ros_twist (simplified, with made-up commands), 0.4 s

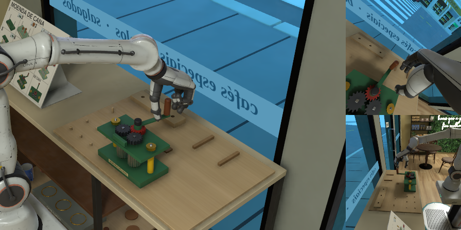R 602 -53 220, -1 0 -100, 100 0 -1, 60, tips 21 26 177, 34 107 178, 9 107 178, -14 57 94, -30 55 85. Base. Camera -379 -1063 1176, 58 58 -57, 73 -68 5

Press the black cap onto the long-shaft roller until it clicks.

twist: {linear: {x: 0.005, y: 0.031, z: -0.003}, angular: {x: 0.00, y: 0.00, z: 0.00}}
gripper: {position: 0.059}
thumb: {thumb_x: 0.000, thumb_y: 0.000, thumb_z: 0.000}
index: {index_x: 0.000, index_y: 0.000, index_z: 0.000}
middle: {middle_x: 0.000, middle_y: 0.000, middle_z: 0.000}
ring: {ring_x: 0.000, ring_y: 0.000, ring_z: 0.000}
little: {little_x: 0.000, little_y: 0.000, little_z: 0.000}
cmd_vel: {linear: {x: 0.000, y: 0.000}, angular: {z: 0.000}}
